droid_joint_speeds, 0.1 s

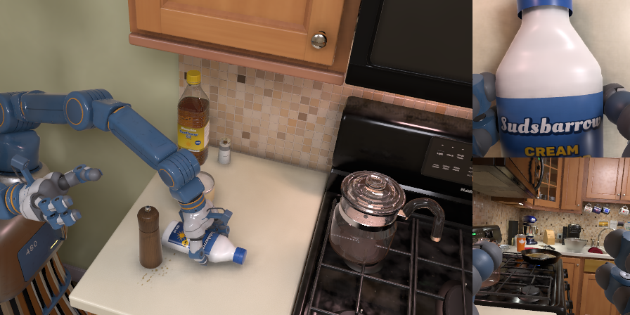R joints -70 23 -87 134 -19 -77 105, 519 -223 308, 92 10 37, 10 -99 2, 73, tips 0 -48 116, 15 48 118, -15 47 117. L joints -20 67 -2 39 -26 62 114, 699 -12 29, 36 -1 -93, -4 -100 0, 67, tips 0 45 116, 15 -45 117, -16 -45 117. Torso joints 100. Camera 978 -793 931, -22 76 -61, 94 32 6

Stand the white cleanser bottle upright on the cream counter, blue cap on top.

[-0.02, 0.00, -0.01, 0.01, 0.00, 0.00, -0.01, 0.35, 0.000, 0.000, 0.000, 0.000, 0.000, 0.000, 0.000, 0.000, 0.000, -0.11, -0.66, -0.08, 1.07, -0.13, -0.75, 0.14, 0.54, 0.000, 0.000, 0.000, 0.000, 0.000, 0.000, 0.000, 0.000, 0.000, 0.000]
